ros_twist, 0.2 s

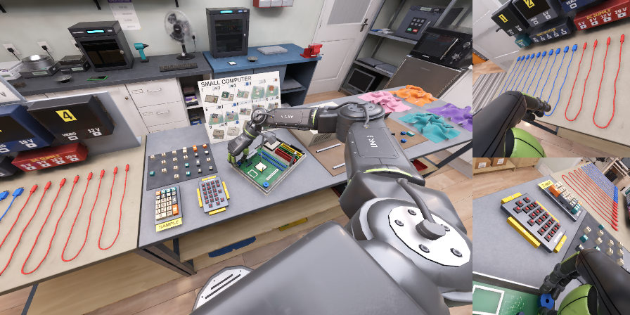R 483 -257 37, -1 -1 -100, 3 100 -1, 12, tips 14 30 124, 24 57 126, 7 57 125, -10 42 57, -22 41 51. L 349 470 219, 0 0 -100, -82 -57 1, 96, tips 15 12 123, 21 -106 124, 4 -106 125, -13 -107 122, -28 -104 102. Base. Head -28 48. Camera 92 -36 571, 59 -32 -74, -47 -88 0

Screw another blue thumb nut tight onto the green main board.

right_twist: {linear: {x: 0.000, y: 0.000, z: 0.000}, angular: {x: 0.02, y: -0.01, z: -0.94}}
right_gripper: {position: 0.000}
right_thumb: {thumb_x: 0.000, thumb_y: 0.000, thumb_z: 0.000}
right_index: {index_x: 0.000, index_y: 0.000, index_z: 0.000}
right_middle: {middle_x: 0.000, middle_y: 0.000, middle_z: 0.000}
right_ring: {ring_x: -0.005, ring_y: 0.005, ring_z: -0.004}
right_little: {little_x: -0.002, little_y: 0.006, little_z: -0.006}
left_twist: {linear: {x: 0.000, y: 0.000, z: 0.000}, angular: {x: 0.00, y: 0.00, z: 0.00}}
left_gripper: {position: 0.096}
left_thumb: {thumb_x: 0.000, thumb_y: 0.000, thumb_z: 0.000}
left_index: {index_x: 0.000, index_y: 0.000, index_z: 0.000}
left_middle: {middle_x: 0.000, middle_y: 0.000, middle_z: 0.000}
left_ring: {ring_x: 0.000, ring_y: 0.000, ring_z: 0.000}
left_little: {little_x: 0.000, little_y: 0.000, little_z: 0.000}
cmd_vel: {linear: {x: 0.000, y: 0.000}, angular: {z: 0.00}}
head: {pan: 0.00, tilt: 0.00}
